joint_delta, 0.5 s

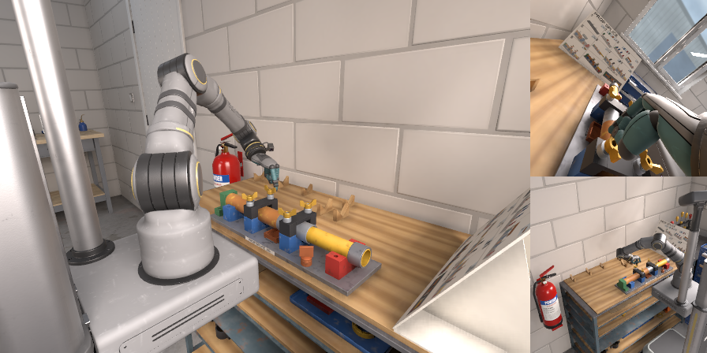R joints -55 40 -27 91 -21 89 142, 415 104 140, 0 -27 -96, -26 -93 26, 0, tips 18 37 67, 15 36 103, 5 37 63. Torso joints 576. Base. Camera -129 -468 411, 63 72 -28, 74 -67 -4

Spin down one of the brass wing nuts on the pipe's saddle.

R475525518453525544525500t500501500i499504502m500500500 B500500500
